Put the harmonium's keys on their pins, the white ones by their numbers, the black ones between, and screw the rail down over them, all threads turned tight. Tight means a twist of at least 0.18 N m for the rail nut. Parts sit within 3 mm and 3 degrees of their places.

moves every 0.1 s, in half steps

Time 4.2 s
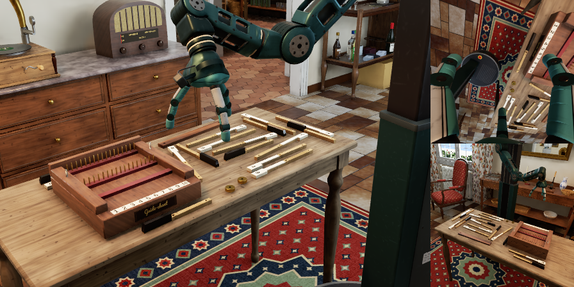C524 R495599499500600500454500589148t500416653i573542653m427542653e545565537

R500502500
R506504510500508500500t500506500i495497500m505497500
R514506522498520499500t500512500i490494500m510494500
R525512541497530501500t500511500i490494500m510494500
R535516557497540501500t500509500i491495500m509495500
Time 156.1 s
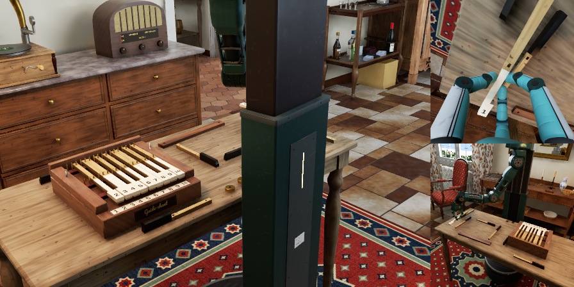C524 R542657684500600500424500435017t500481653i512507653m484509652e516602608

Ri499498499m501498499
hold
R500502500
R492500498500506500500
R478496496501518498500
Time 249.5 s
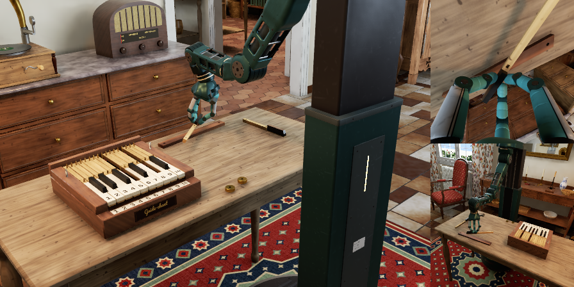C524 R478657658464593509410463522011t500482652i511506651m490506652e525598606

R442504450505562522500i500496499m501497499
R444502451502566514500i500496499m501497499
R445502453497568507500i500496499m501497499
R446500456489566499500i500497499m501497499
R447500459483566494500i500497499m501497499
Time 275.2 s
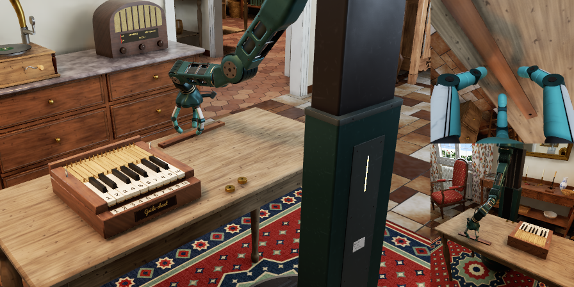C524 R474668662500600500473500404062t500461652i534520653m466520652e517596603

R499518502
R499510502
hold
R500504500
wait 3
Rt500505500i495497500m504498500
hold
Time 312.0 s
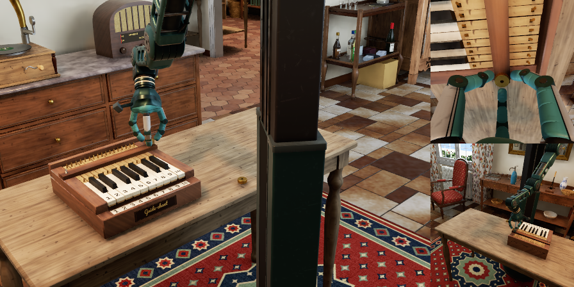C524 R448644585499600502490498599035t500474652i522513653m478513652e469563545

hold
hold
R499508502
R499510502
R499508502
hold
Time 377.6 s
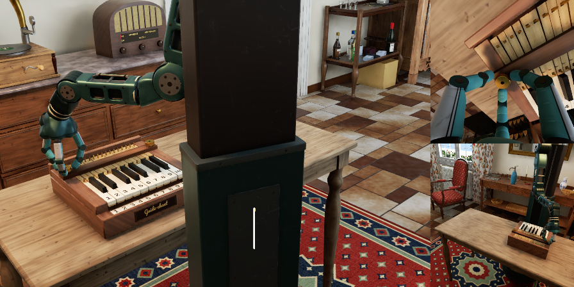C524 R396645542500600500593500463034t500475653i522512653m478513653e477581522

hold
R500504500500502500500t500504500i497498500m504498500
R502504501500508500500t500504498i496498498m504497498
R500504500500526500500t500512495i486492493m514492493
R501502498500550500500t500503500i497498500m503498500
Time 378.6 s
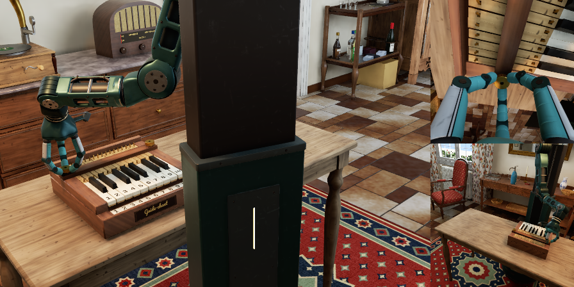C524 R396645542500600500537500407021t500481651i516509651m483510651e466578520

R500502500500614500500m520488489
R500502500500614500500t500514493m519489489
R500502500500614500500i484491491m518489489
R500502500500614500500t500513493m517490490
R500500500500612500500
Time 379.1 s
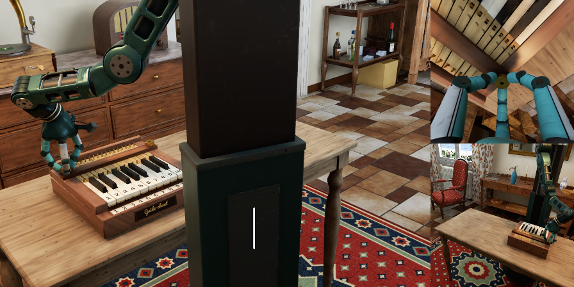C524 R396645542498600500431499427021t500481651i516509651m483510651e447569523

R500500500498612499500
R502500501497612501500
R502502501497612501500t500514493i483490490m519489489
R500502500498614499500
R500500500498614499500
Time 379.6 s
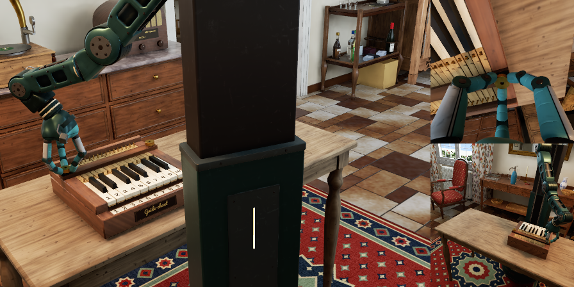C524 R396645542498600500401498511021t500481651i516509651m483510651e438560532

R500500500497614501500
R500502500497612501500
R500502500498612499500
R500502500498612499500
R500502500500614500500
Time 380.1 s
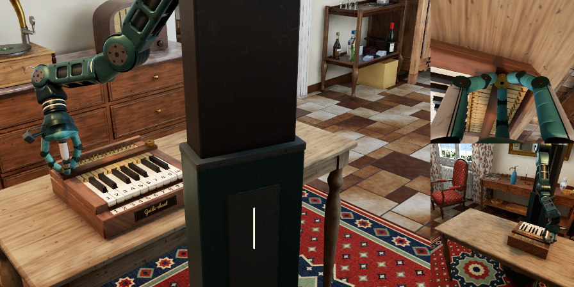C524 R396645542500600500468500595021t500481651i516509651m484510651e449568536

R500502500500614500500
R500502500499614502500
R500502500499614502500
R500502500500614500500
R500502500500612500500
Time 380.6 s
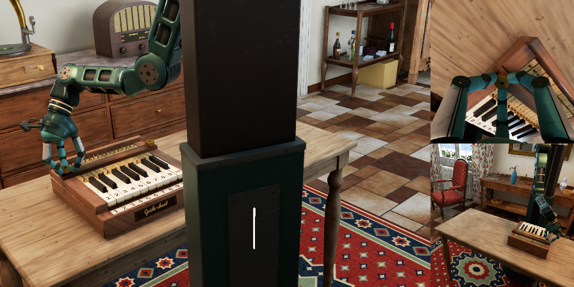C524 R396645542500600500565500576021t500481651i516509651m484510651e467578530

R500502500500612500500
R501502498500608500500
R501502498502600501500
R500502500502578501500
R500502500499542502500
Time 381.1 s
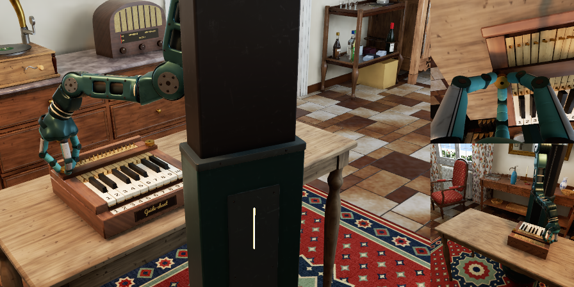C524 R396645542500600500600500496021t500481651i516509651m484509651e477581523

Rt500513494i485491491m517490490
Rt500509496i489493494m513492493
Rm513492493
R500502500501496498500t500505498i493496497m507495497
R500502500501488498500t500501500i499499500m501499500
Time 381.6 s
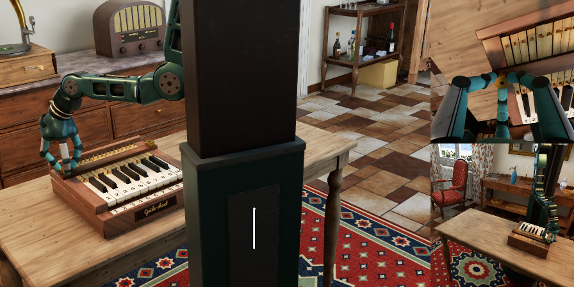C524 R396645542500600500600500491022t500480651i516509651m483510652e477581523

R500500500500468500500t500499500i501500500m499500500
R500500500500438500500i501501500m499501500
R500500500500412500500t500498499i501501499m499501499
R499498502499396502500
R497496501499388502500
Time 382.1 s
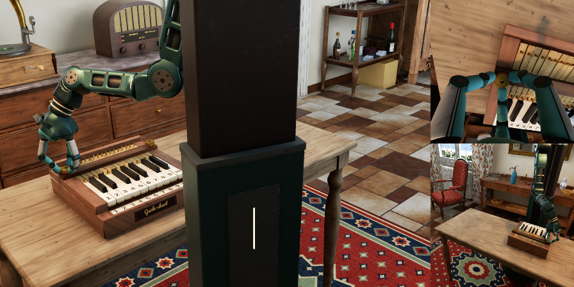C524 R396645542500600500587499549027t500477651i519511651m482511651e473580527

R497498501500384500500
R497500501500382500500i501501500m498501500
R499502502500384500500i501501501
R500502500500384500500
R498502499500384500500t500499501i502501501m498501501
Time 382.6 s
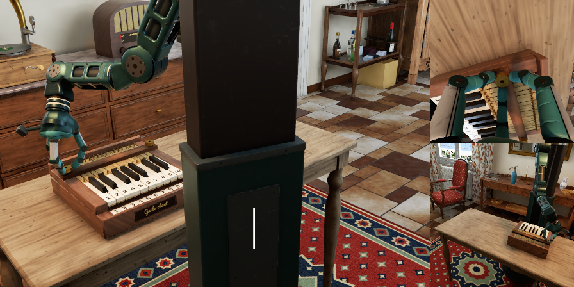C524 R396644542499600501500499600029t500477651i520511651m480512651e456572534

R498502499500384500500t500498501
R498502499500384500500t500498501i502501501
R500502500500384500500
R498502499502384501500
R498502499503384499500
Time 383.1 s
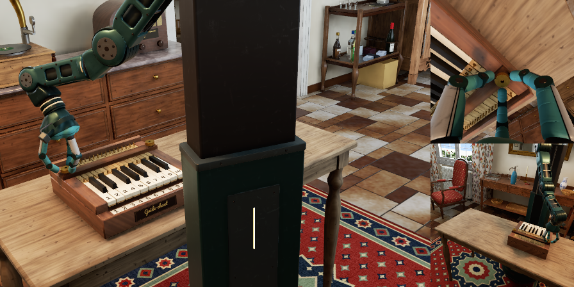C524 R396644542498600500418498558033t500475652i521512652m479512652e441562534

R499502497503384499500
R498502499503384499500
R500504500503384499500
R500502500501384498500
R501504498501384498500
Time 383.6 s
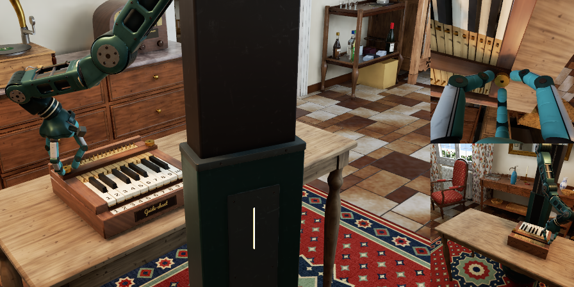C524 R396644542499600500415499448033t500475652i522512652m479512652e443566525

R500504500503384499500
R502502501502384501500
R503502499500386500500
R503504499501384498500
R502504501500384500500
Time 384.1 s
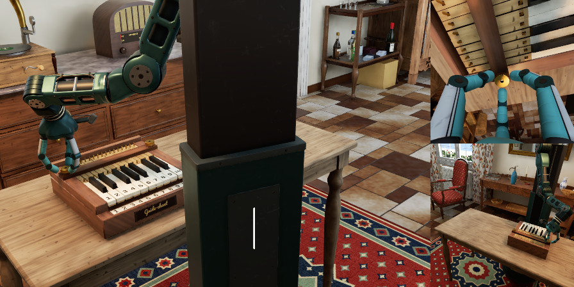C524 R396644542500600499493499400033t500475652i522512652m479512652e461576520

R502504501500384500500
R502506501500386500500
R500508500499392502500
R499508502499398502500
R499504502501426503500
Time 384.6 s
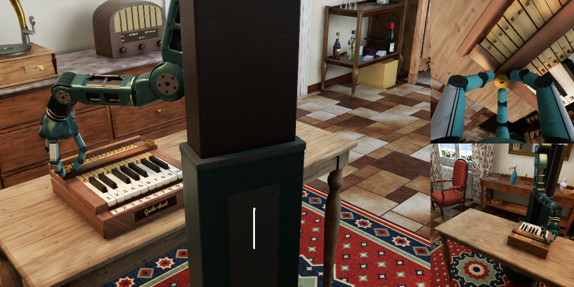C524 R396645541501600499581499442033t500475652i522512652m479512652e475581522

R499502502501466503500
hold
hold
hold
Rt500504500i496498500m504498500
R500504500500506500500
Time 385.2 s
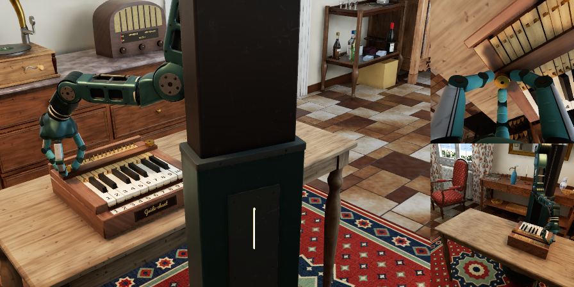C524 R396645542500600500593500463032t500476652i521512653m479512652e477581522

R500504500498526499500t500504500i496497500m504498500
R500502500498550499500i496498499m503498499
R500502500501574498500t500508496i488493494m511494494
R500502500503592499500t500513494i483490490m516491491
R498502499502604501500i485492492m516491491
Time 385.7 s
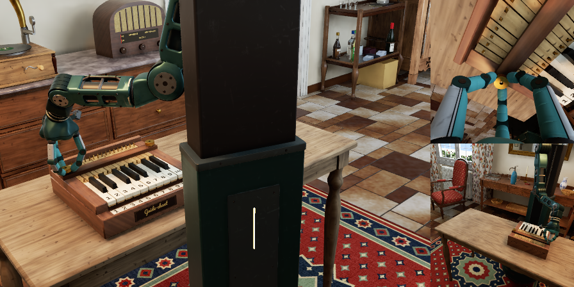C524 R396645542500600499570499429022t500480652i516509651m483510651e472580521

R497502501500612500500t500514494i485491492m517490491
R497500501500614500500
R497500501500614500500t500513494m516490491
R499502502500614500500i486492492m515490491
R499500502500614500500
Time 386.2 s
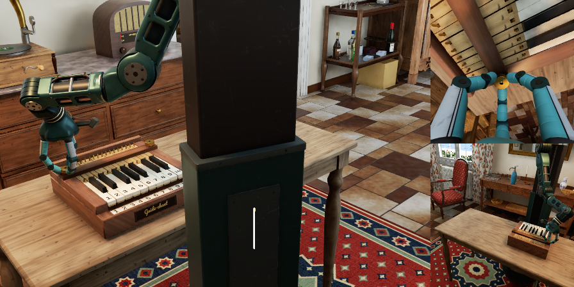C524 R396646541499600500467499406021t500480651i515509651m484509651e455573521

R499500502500614500500t500512494i487492492m514491492
R499500502497614501500
R501500503497614501500
R501500503497614501500
R502500501497614501500m514490492
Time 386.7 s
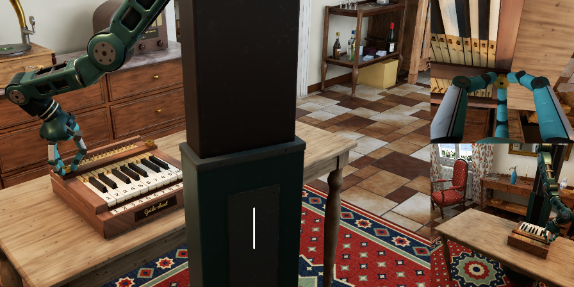C524 R396646542498600501405499470021t500480651i516509651m484509651e440563527

R502500501496614500500i486491492m515490491
R502500501496614500500m515490491
R502500501496614500500m515490491
R502500501496614503500m515490491
R502500501496614503500m514490491
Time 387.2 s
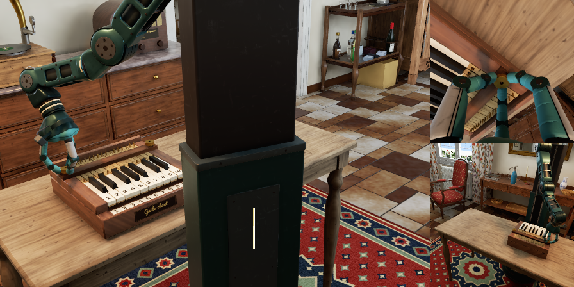C524 R396646542499600501425499566021t500480651i516509651m484509651e443563535

R501500498497616501500i486491492m514490491
R501502498497616501500t500513494i486491492m514490492
R501500498496616503500i486491492m514489492
R501500498496616503500i486491492m514489492
R501500498499614502500m514489492
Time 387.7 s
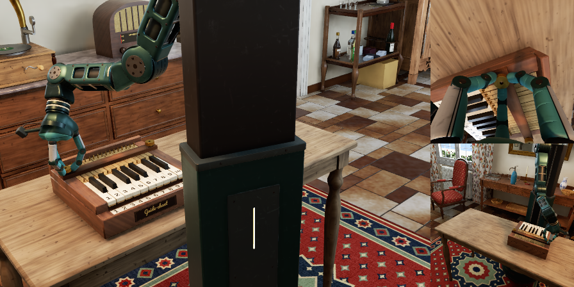C524 R396646542501600501518499598021t500480651i516509651m484509651e460574533

R501500498499614502500i486491493m514489492
R499502497501616503500i487491493m513489492
R499502497501616503500i487491493m513489492
R499500497500608504500t500512494i488492493m513489492
R499502497500602504500i488492493m513490492
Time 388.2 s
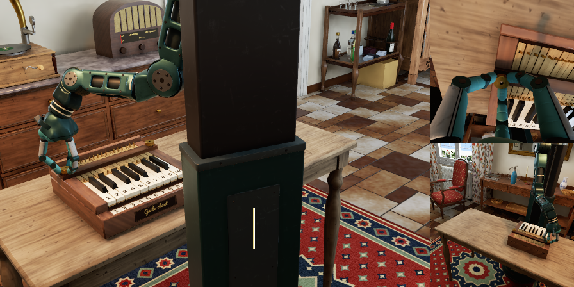C524 R396646542502600500596498527021t500480651i516509651m484509651e474580525

R498502499501580503500i488492493m512490492
R498500499501542503500t500513494i488491493m513489492
Rt500511495i490492494m511490493
Rt500509496i492494496m508491495
Ri492494496m508491495
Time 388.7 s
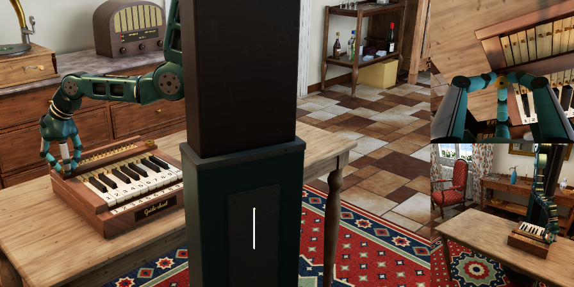C524 R396646542500600500600500491021t500480651i516509651m484509651e477581523

Ri492493496m509491495
Ri492493496m509491495
R496500498i492493496m509491495
Ri492493495m509491494
Rt500510496i491493495m509490494
Rt500511495i489492494m511489493
Rt500513494i487490493m513488492
Rt500511495i489492494m511490493
R496498498500494500500t500504498i496497498m504496498
R496498498500482500500t500499500i501500500m499500500
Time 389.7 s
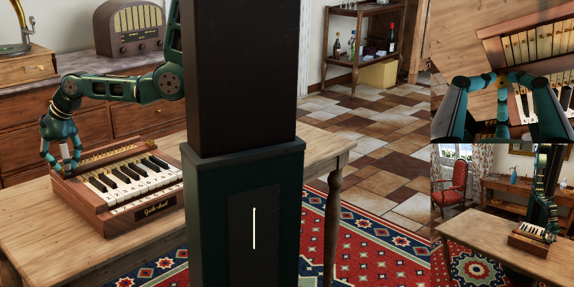C524 R396645542501600500600499494022t500480651i517510652m484510652e477581523

R496498498499454502500t500499500i501501500m499501500
R497498501499424502500t500498500i501501500m498501500
R499498502500402500500t500497500i501500499m498501500
R499498502500390500500m498501500
R497498501499384502500t500499500
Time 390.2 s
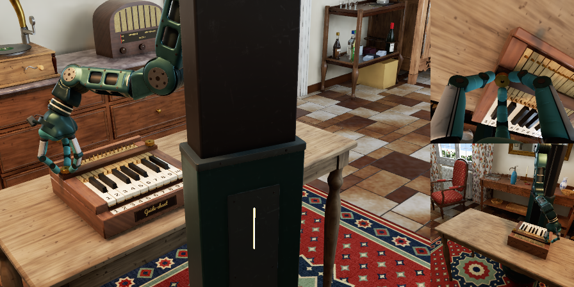C524 R396645542501600501582499558028t500476652i519511652m481511652e471579528

R497500501497384501500t500501500
R499502502500384500500t500501500
R499502502500382500500t500499500i502501500m499501500
R500502500500384500500t500498501i503501501m498501501
R500500500500384500500
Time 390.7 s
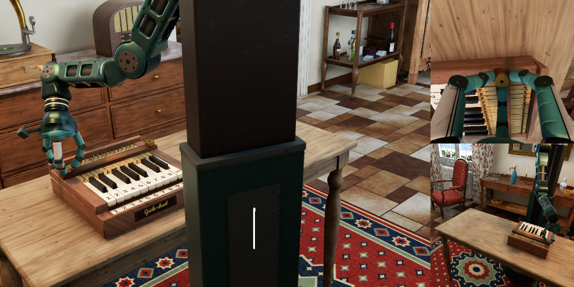C524 R396644542499600500479499598032t500476652i521512652m479512652e454571535

R498502499500384500500
R498502499502384501500m499501500
R498502499502384501500
R501502498503384499500
R499500497503384499500
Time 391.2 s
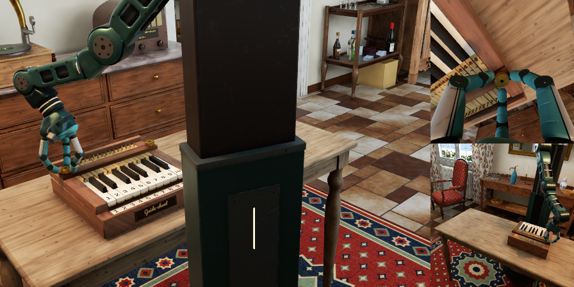C524 R396644542498600501404498529033t500475652i521512652m478513652e440561533

R498502499503384499500
R500504500501384498500
R500504500501386498500t500499500
R500502500501384498500
R500502500503384499500
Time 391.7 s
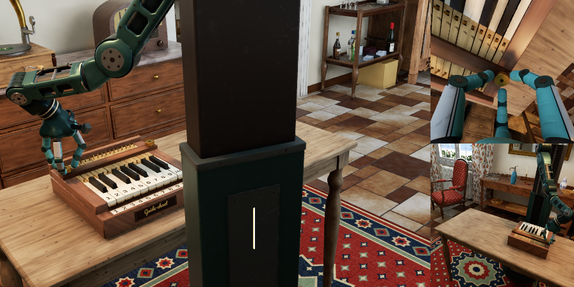C524 R395644542499600499421499439034t500474652i521512652m478513652e444567524

R500504500502384501500
R503504499500384500500
R503502499501384498500
R502502501500384500500
R502504501500384500500
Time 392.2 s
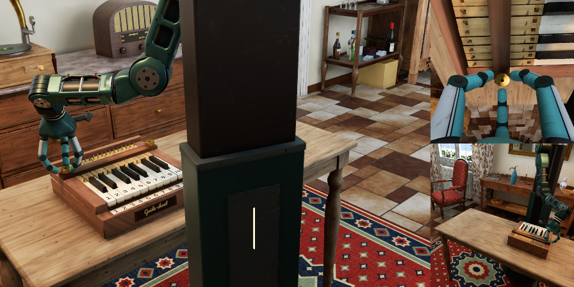C524 R396644542500600499525499403034t500474652i521512652m478513652e463577520

R502506501500384500500
R500508500499388502500
R499508502499396502500
R499506502501410503500
R499504502501446503500
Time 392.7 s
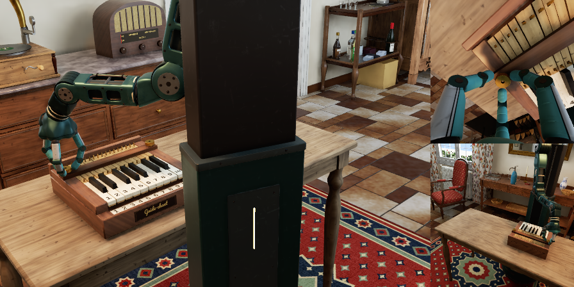C524 R395645542500600500592500461034t500474652i521512652m478513652e476581522

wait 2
R500502500500500500500
hold
Rt500503500i497498500m503498500
R502502501500502500500t500505500i496498500m504498500
R502504501500510500500t500505500i496498500m504498500
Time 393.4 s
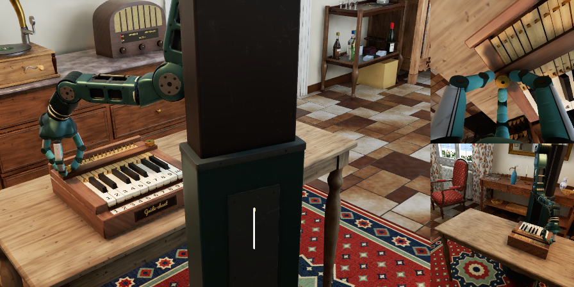C524 R396645542500600500593500463029t500477652i520511652m480512652e477581522

R500504500500528500500t500501499i498499499m502499499
R500502500500552500500t500507497i491495496m509495496
R500502500499578497500t500511495i485492493m514492493
R498502499501598498500t500514494i482489490m518489490
R498502499500610500500
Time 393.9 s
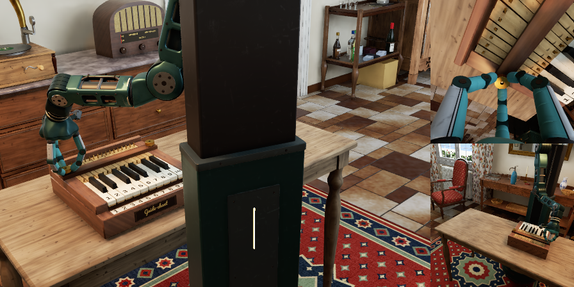C524 R396645542501600500561499420021t500481651i516509651m483510651e471580521

R498502499502614501500t500513494i482490490m519489489
R498502499500614500500
R496502498500614500500i483491490m518490490
R496502498500614500500t500511495i484491491m517490491
R496500498500614500500
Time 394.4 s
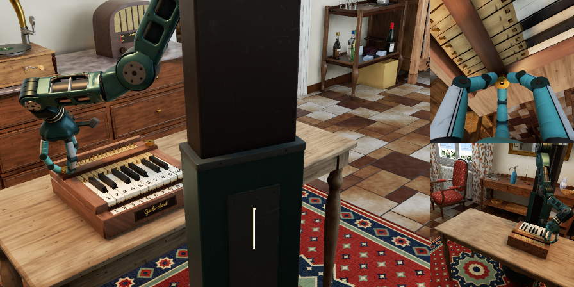C524 R396645542499600500473500404021t500481651i516509651m483510651e454573521

R497500501498614499500m516491491
R497502501497614501500i485492492
R497502501497614501500t500510495i485492492
R497500501497614501500
R497500501497614501500
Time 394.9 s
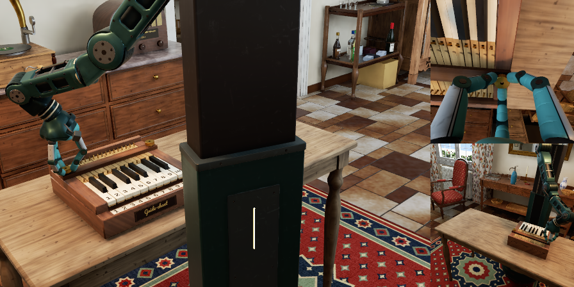C524 R396645541498600501401498484021t500481651i516509651m483510651e439562528

R497502501496614500500
R499502502496614500500
R499500502497616501500
R499502502497616501500t500511495i484492491m517491491
R499502502496614503500
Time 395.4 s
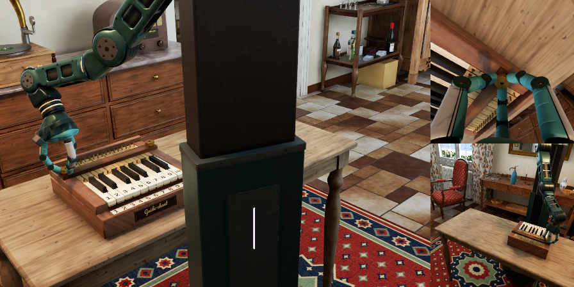C524 R396646542500600502435498576021t500481651i516509651m483510651e443564535

R499502502496614503500
R501502503497614501500i484492492
R502502501497616501500i484492491
R500502500497616501500i484492491
R502502501499616502500i484492491
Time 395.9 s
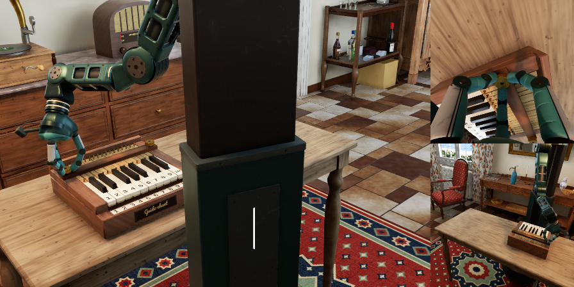C524 R396646542501600501523499597021t500481651i516509651m483510651e460575533

R502502501499614502500i484493492
R503502499501614503500i484493492
R501502498501614503500i484493492
R501502498501606503500i484493492
R501502498501600503500i484493492
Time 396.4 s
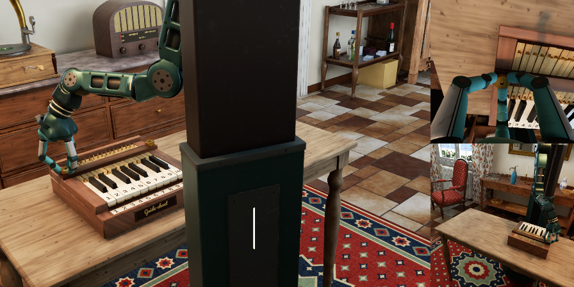C524 R396646542502600500597498523021t500481651i516509651m483510651e474580525

R501502498501574503500i484493492
Ri484493492
R499502497499508502500i484493492
Ri484493492m516491491
Rt500510496i485493492m515491492
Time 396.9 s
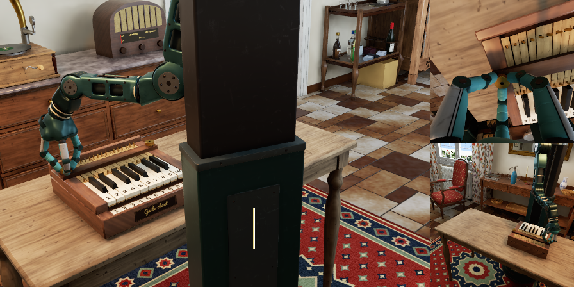C524 R396646542500600500600500490021t500481651i516509652m483510651e477581523

R499502497500496500500t500505498i493497497m508496497
R499502497500488500500t500499500i500500501m501500500
R501500498500462500500i501500500m499500500
R501500498499430502500t500499500i501501500m499501500
R500500500499408502500t500499500i501501499m498501500
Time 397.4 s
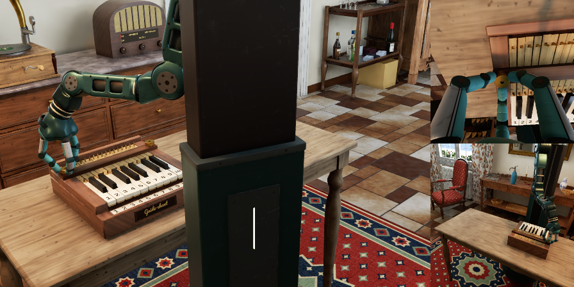C524 R396645541501600500598499517025t500479652i518510652m482510652e476581525

R497498501499394502500t500499499i501501499
R496496503499386502500t500498499
R496498503499382502500t500499500m499501500
R497500501500382500500
R497502501500384500500t500499501i502501501m498501500
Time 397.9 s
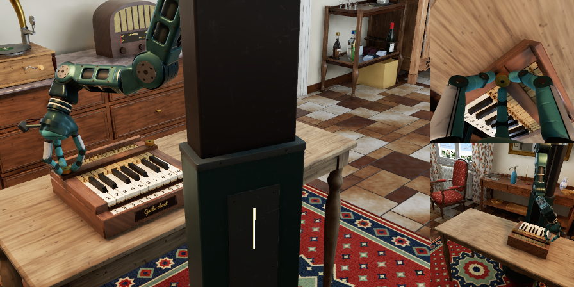C524 R396645542499600500547500588029t500477651i519511652m480511652e462576532

R499502502500384500500
R499500502500384500500t500498501i502501501
R500500500502384501500m499501500
R498502499502384501500i501501500
R499502497502384501500
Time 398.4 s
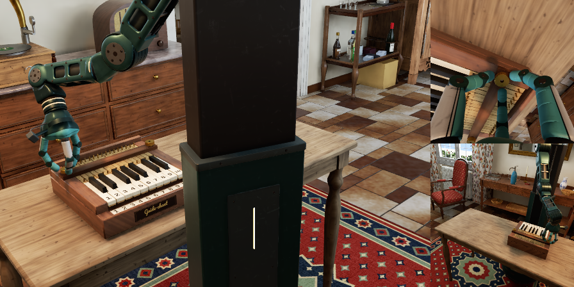C524 R396645542498600501437498578033t500475652i521512653m478512652e445565535

R498502499502384501500
R498502499503384499500
R498502499503386499500
R501502498501384498500
R501504498501384498500
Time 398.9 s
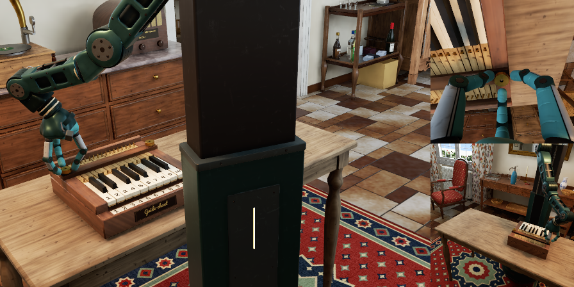C524 R396644542498600500401498483034t500475652i522513652m478513652e440563528

R500504500503384499500
R500504500503384499500
R500502500503384499500
R500502500501384498500
R502504501500384500500
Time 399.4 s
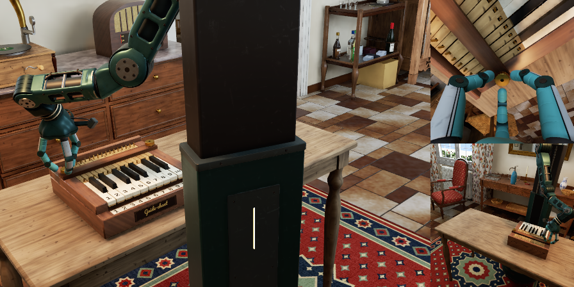C524 R395644542500600500467500406034t500475652i522513652m478513652e454573521

R503504499500386500500
R503504499500384500500
R502504501500384500500
R502506501499388502500
R502508501499396502500
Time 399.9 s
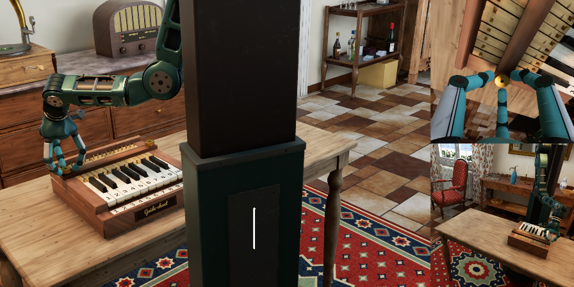C524 R396645541501600499565499424034t500475652i522513652m478513652e472580521

R499508502499404502500
R498504504501432503500
hold
R500504500
R500504500500500500500
